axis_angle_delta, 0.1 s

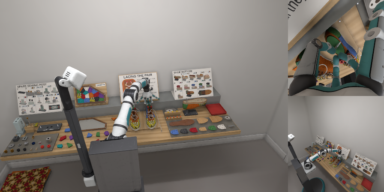R 720 -283 144, -1 -8 -100, -100 1 1, 13, tips 0 -14 132, 112 -36 130, 9 11 132, -9 12 133, -108 -35 133. Base. Camera -838 -131 1203, 85 -6 -53, -10 -99 -5

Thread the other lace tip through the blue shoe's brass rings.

position: 0.1 0.2 -0.6; rotation: -0.46 0.48 -0.75 5.3; gripper: 1.3; thumb: 0.0 0.0 0.0; index: 0.2 -0.1 -0.2; middle: 0.0 0.0 0.0; ring: 0.0 0.0 0.0; little: -0.4 -0.1 -0.4
base: 0.0 0.0 0.0
